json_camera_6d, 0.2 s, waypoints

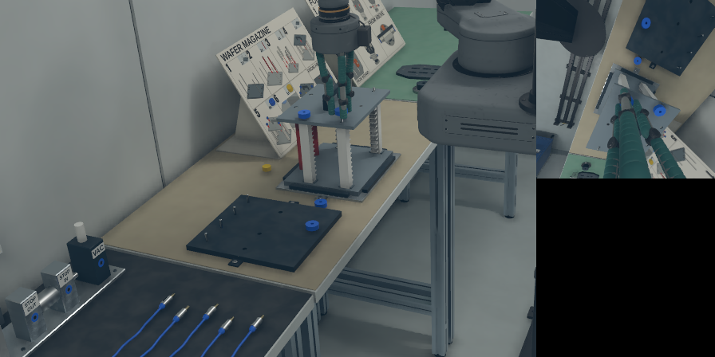R 156 -149 1705, 11 89 45, -77 36 -53, 25. Base. Camera 841, -10 -89 -45
{"arm": {"position": [0.156, -0.149, 1.705], "rotation": [0.631, 0.291, -0.719, -0.768, 0.362, -0.528], "gripper": 0.025}, "base": [0.000, 0.000, 0.000]}

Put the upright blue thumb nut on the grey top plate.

{"arm": {"position": [0.156, -0.148, 1.706], "rotation": [0.628, 0.293, -0.721, -0.771, 0.360, -0.525], "gripper": 0.000}, "base": [0.000, 0.001, 0.000]}
